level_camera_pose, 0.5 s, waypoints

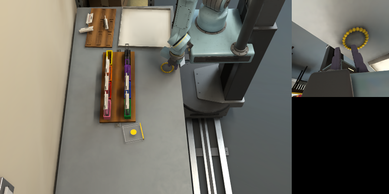R 144 1246 952, 0 100 0, -84 0 54, 25. Base. Camera 1281, 0 85 53, 100 0 0
R536811488500600500416500554025 B500500500

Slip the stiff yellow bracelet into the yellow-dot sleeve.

R535816488500600500414500550025 B500501500
